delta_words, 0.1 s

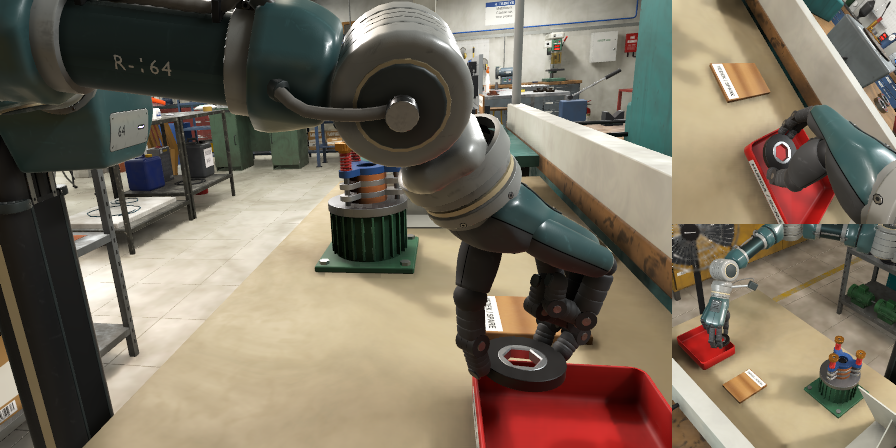R 122 198 322, -1 100 0, 93 1 37, 52, tips 15 14 124, 24 80 126, 6 82 125, -10 42 56, -22 42 51. Base. Camera 264, -2 28 96, 100 7 0

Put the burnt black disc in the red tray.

R right 16 up 3 near 41 tipaway 0 close 15t501523496i499488499m500486497r500500500l500500500 B500500500
